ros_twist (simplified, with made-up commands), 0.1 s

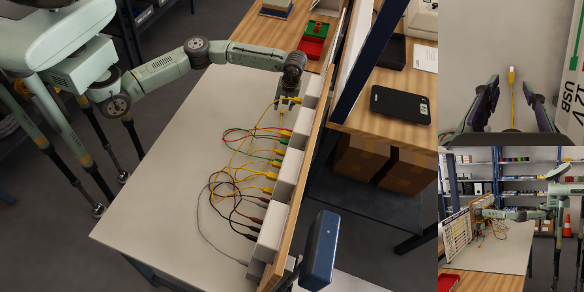R 790 364 862, -2 21 -98, 100 9 0, 46. Base. Camera 856 -513 1664, -23 56 -79, 92 38 0

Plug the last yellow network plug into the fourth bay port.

twist: {linear: {x: -0.029, y: 0.020, z: -0.091}, angular: {x: 0.03, y: -0.03, z: -0.09}}
gripper: {position: 0.046}
cmd_vel: {linear: {x: 0.000, y: 0.000}, angular: {z: 0.00}}
